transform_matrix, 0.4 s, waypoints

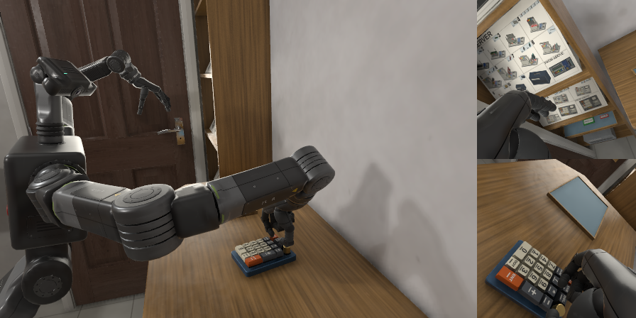R 480 -466 61, 0 -7 -100, 6 100 -7, 17, tips 17 25 107, 17 71 109, 6 43 74, -10 40 66, -21 39 59. L 407 273 310, 0 0 -100, -100 0 0, 96, tips 15 12 123, 21 -106 124, 4 -106 125, -13 -107 122, -28 -104 102. Base. Camera 118 -959 451, 46 84 -29, 87 -49 -5
right matrix: -0.998 0.056 -0.005 0.480 0.056 0.996 -0.065 -0.466 0.001 -0.065 -0.998 0.061; gripper: 0.017; thumb: 0.017 0.025 0.107; index: 0.017 0.071 0.109; middle: 0.006 0.043 0.074; ring: -0.010 0.040 0.066; little: -0.021 0.039 0.059
left matrix: 0.001 -1.000 -0.001 0.407 -1.000 -0.001 -0.001 0.273 0.001 0.001 -1.000 0.310; gripper: 0.096; thumb: 0.015 0.012 0.123; index: 0.021 -0.106 0.124; middle: 0.004 -0.106 0.125; ring: -0.013 -0.107 0.122; little: -0.028 -0.104 0.102
base: 0.000 0.000 0.000

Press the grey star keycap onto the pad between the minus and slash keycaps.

right matrix: -0.998 0.057 0.001 0.411 0.057 0.998 -0.014 -0.488 -0.002 -0.014 -1.000 0.126; gripper: 0.032; thumb: 0.016 0.015 0.108; index: 0.016 0.079 0.108
left matrix: 0.001 -1.000 0.000 0.406 -1.000 -0.001 -0.002 0.272 0.002 0.000 -1.000 0.310
